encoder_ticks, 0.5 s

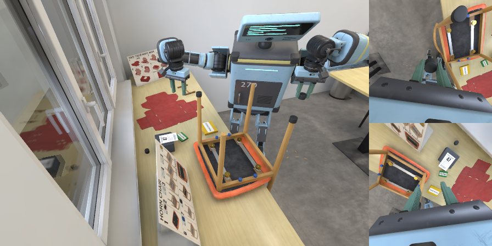R joints 141 64 -96 97 109 -111 51, 432 -393 456, -1 1 -100, -26 -97 0, 50. L joints 146 39 -97 108 124 -97 68, 390 167 467, -1 0 -100, 0 -100 0, 29. Torso joints 472. Base. Camera 1254 -103 945, -74 -25 -62, -27 96 -6
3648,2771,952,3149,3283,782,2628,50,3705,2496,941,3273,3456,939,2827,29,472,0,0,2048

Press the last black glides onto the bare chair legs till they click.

3643,2810,918,2938,3171,765,2447,50,3704,2496,940,3273,3455,939,2827,0,473,0,0,2048
